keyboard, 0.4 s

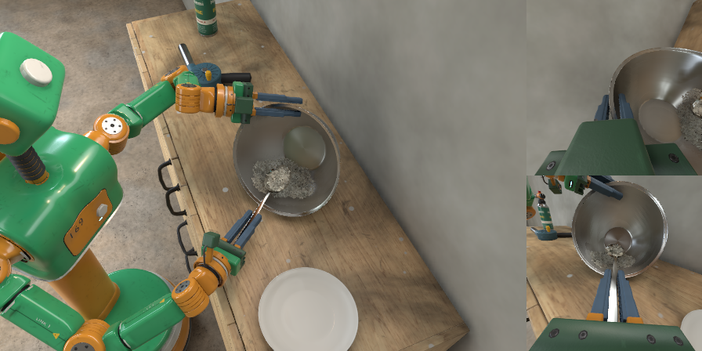R -23 806 494, 48 20 86, 88 -1 -48, 11. L 71 655 680, 98 17 6, -10 83 -55, 16. Camera 878, 0 80 60, 100 0 0

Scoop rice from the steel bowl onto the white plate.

R> a3 f13 w10 i3 e1 j11 x4 L> x16
